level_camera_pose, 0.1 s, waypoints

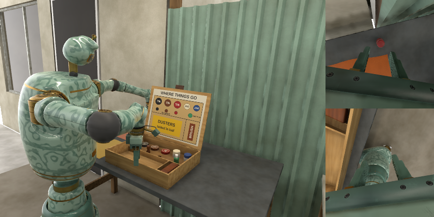R -97 439 855, 1 100 0, 3 0 -100, 53. L -55 493 1679, 22 97 11, 47 -1 -88, 44. Base. Camera 599, 1 23 97, 100 -4 0
R476610464501600500503500400053 L486623670522597511547499412044 B500500500

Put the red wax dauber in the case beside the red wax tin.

L489632670522597511547499412043
